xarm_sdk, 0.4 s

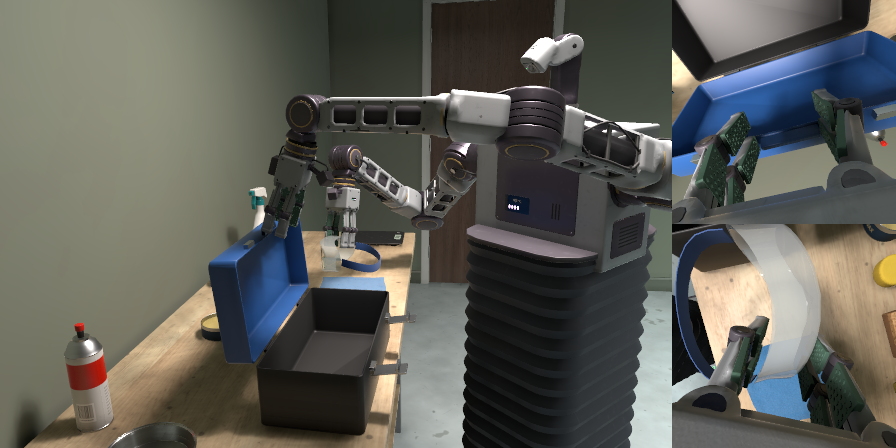R 336 -458 191, 24 15 -96, 27 -96 -9, 44. L 639 -227 344, 20 -24 -95, 73 68 -2, 69. Camera 1155 731 624, -54 -80 -26, -82 57 -3
right.set_servo_cartesian([335.5, -457.7, 191.0, -174.8, -15.8, 14.1])
right.set_gripper_position(335)
left.set_servo_cartesian([638.8, -226.6, 343.8, -179.1, 18.5, 133.1])
left.set_gripper_position(527)

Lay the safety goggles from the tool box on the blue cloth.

right.set_servo_cartesian([287.4, -527.3, 138.3, -175.1, -15.5, 14.1])
right.set_gripper_position(265)
left.set_servo_cartesian([638.5, -226.3, 341.3, -179.8, 18.1, 132.8])
left.set_gripper_position(453)
